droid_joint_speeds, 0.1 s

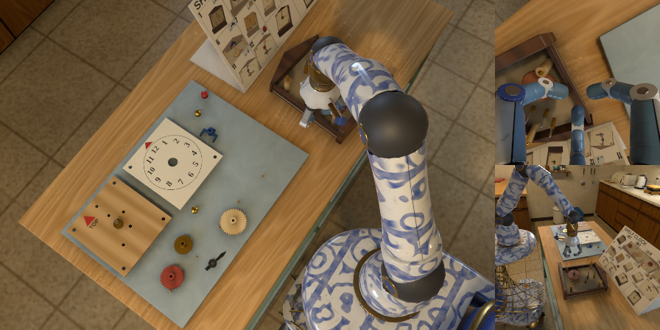R joints 24 28 -16 108 11 46 -76, 413 -261 107, 0 0 -100, 86 51 0, 27, tips 0 -22 132, 18 11 132, -19 11 133. Torso joints 516. Base. Camera 209 279 1213, 22 -28 -93, -82 -57 -3

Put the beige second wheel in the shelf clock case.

[-0.55, -0.31, 0.00, 0.50, -0.07, -0.28, 0.78, 0.81, 0.000, 0.000, 0.000, 0.000, 0.000, 0.000, 0.000, 0.000, 0.000, 0.000, 0.000, 0.000, 0.00]
